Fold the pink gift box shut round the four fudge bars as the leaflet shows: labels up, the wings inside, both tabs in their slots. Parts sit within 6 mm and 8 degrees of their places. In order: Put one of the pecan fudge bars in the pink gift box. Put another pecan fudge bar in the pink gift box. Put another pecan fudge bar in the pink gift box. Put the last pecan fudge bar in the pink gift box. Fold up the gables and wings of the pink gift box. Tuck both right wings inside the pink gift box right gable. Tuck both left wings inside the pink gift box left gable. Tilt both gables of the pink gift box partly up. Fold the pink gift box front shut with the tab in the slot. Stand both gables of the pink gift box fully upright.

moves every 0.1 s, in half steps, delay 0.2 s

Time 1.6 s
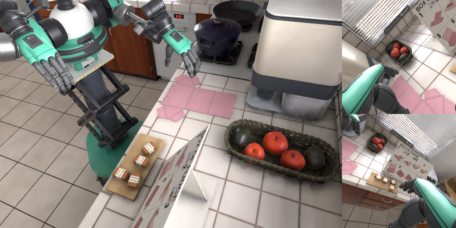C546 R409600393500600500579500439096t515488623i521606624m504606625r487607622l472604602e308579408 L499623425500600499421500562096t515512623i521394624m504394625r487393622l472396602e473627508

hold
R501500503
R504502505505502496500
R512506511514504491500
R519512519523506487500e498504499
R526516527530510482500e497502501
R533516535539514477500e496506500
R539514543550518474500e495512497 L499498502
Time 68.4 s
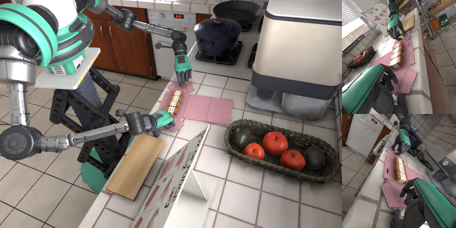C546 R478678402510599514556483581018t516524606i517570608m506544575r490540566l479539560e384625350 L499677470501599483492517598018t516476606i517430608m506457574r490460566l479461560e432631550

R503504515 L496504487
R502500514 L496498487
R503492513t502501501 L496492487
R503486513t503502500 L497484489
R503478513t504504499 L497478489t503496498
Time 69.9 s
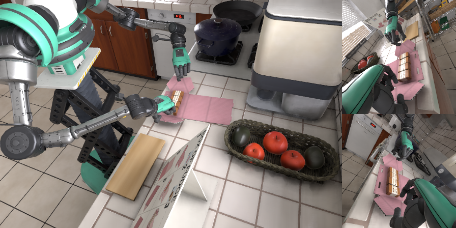C546 R480666408510599514556483581014t519528603i517570608m506544575r490540566l479539560e387624349 L498664464501599483493517598014t519472604i517430608m506457574r490460566l479461560e435630550

R495476461t497494504 L514478534t498505503
R499478468t498495502 L516476531t498504502
R499486479 L511486517
R500494491 L506494505
Lt500501500
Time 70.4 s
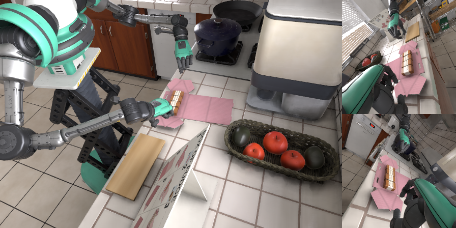C546 R479661399510598514556483581018t517524606i517570608m506544575r490540566l479539560e384619345 L501659473501599483492517598017t517475606i517430608m506457574r490460566l479461560e435627554

hold
Li500499500
Lt513494503i500493503m500500506r500500501
Lt536476500i500469509m499489531r500500517l500501504
Lt548456490i504443501m497446551r496473549l497492529
Lt537442475i507442491m498403530r492422547l486458544
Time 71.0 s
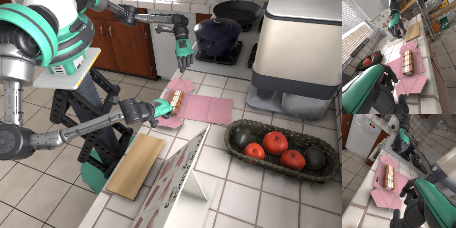C546 R478661398510599514556483581018t517524606i517570608m506544575r490540566l479539560e384618345 L501659473501599483492517598017t523474608i517426610m506457578r490460567l479461560e435626554

Lt508441466i508461484m499402496r493401517l481425527
Lt491458472i507485489r496424488l481428500
Lt487478484i504493493m501487491r500467482l494458487
Lt494496498i499506506m500507506r500490491l499484488
Lt497515511i491536523m500545520r501517510l502501501
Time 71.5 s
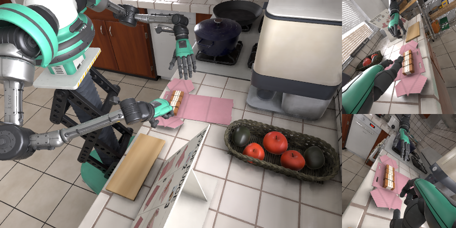C546 R478661398510599514556483581018t517524606i517570608m506544575r490540566l479539560e384618345 L501659473501599483492517598029t562400575i525362602m504350606r482364606l459389595e435626554

Lt490530515i491571528m500587501r504570514l507538513
Lt477542510i495580515m502592464r507597481l515573497
Lt469544497i499559502m503559454r506577455l516571469
Lt476531494m502519467r504533452l506541457
Lt485518494i500510498r501505476l504511471
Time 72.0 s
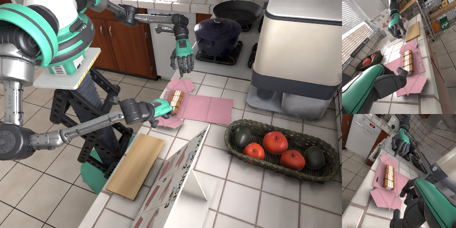C546 R478661398510599514556483581018t517524606i517570608m506544575r490540566l479539560e384618345 L501659473501599483492517598000t542430588i517435628m505449599r488445604l473437599e435626554

Lt493507498m500501494r500500492l504500493
Lt497502499i500502500m500500495r500500497l501500497
Rt513507503i500507503m500500505r500500501 Lt498501499
Rt536524501i500531509m498511531r500498514l500499504
Rt547544490i502556501m497554551r497523546l496507529
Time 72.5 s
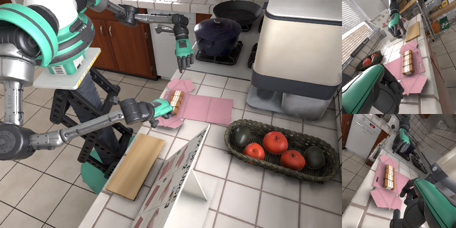C546 R478661398510599514556483581018t517524606i517570608m506544575r490540566l479539560e384618345 L501659473501599483492517598000t522455581i517452624m506456575r490460567l477461561e435626554

Rt537557475i507558490m498598529r492574548l488541544
Rt508559466i508542481m500598496r493605514l479576525 Li500501500
Rt492542472i508516490m501561476l482571502
Ri504506495m501513491r500531486l495546483 Li500501500
Rt493503500i499491509m500493505r500503498l500512492 Li500499500
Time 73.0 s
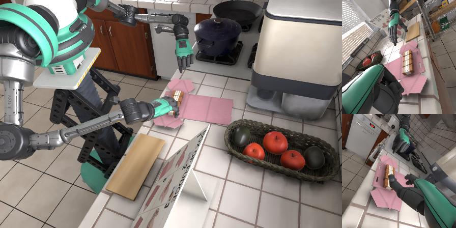C546 R478661398510599514556483581034t569591582i523638602m504642612r483624614l461592604e384618345 L501659473501599483492517598000t521455580i517452625m506456575r490460566l477461560e435626554

Rt497486510i491463524m499452521r501473516l501498502 Li500499500
Rt490471515i490430527m500412500r503431511l506464515
Rt478459510i494422515m502410468r506407477l514429497
Rt468457497i500442502m503442453r506429451l516429468 Li500498501
Rt475468494i502472496l507456459
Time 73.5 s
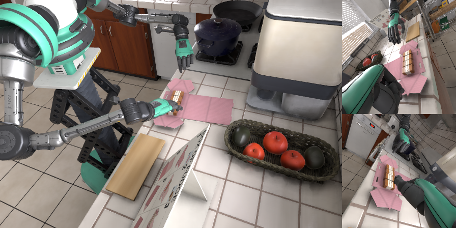C546 R478661398510599514556483581000t552585587i516592628m503580622r485591620l464597602e384618345 L501659473501599483492517598000t521456580i518454624m506456575r490460566l477461560e435626554

Rt486482494i501491498l505489470
Rt492492497i500496499m500499494r501499493l504500492
R500500500502502501500i500497499m500500495r500500496l501501496 L499500502500498500500
R500502496508512502500t497499499 L502502505493488505500
R500504491516524504500 L503504506487474511500
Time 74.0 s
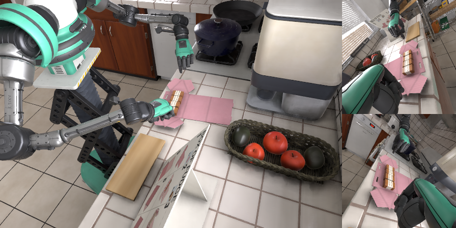C546 R478661398510599514556483581000t523545581i517549625m506544577r490540568l477538562e384618345 L501659473501599483492517598000t521456580i518452625m506456575r490460566l477461560e435626554

R497506489521532504500l500500499 L504506509485468515500
R497506489522534505500 L503506508484466514500
R497506489522534505500 L503506508484466514500
R498506490521532504500 L503508508485468515500
R498508490521532504500 L504506509485468515500e472504515
